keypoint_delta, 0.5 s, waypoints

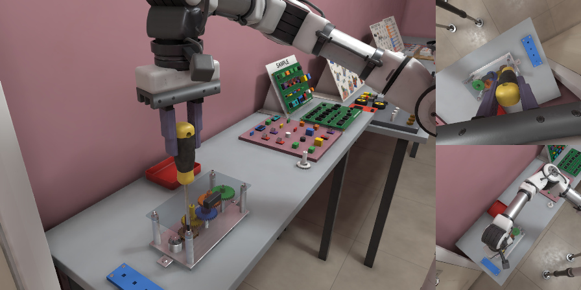R -52 222 455, 2 100 0, -78 1 -63, 31. Base. Camera 1275, 0 44 90, 100 -1 0

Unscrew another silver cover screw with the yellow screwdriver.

R498502497448501510554499495
